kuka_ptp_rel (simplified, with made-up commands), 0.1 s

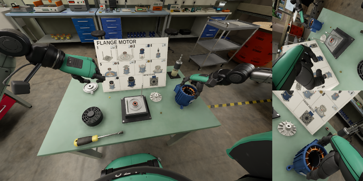R joints 36 106 -48 124 83 -31 15, 419 -377 104, -1 0 -100, 97 25 -1, 85, tips 15 -3 125, 24 97 125, 6 98 125, -10 40 61, -21 40 56. L joints 45 42 -22 123 80 -89 -47, 440 112 219, 37 -4 -93, 9 100 0, 12, tips 17 -28 106, 18 -66 108, 7 -44 74, -10 -40 66, -21 -39 60. Torso joints 246. Base. Head -9 42. Camera 134 -14 495, 64 -12 -76, -16 -99 2

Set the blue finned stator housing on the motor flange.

R: PTP_REL {A1 0.06, A2 0.07, A3 0.07, A4 0.03, A5 0.15, A6 -0.08, A7 -0.07}
R: GRIP(70.7)
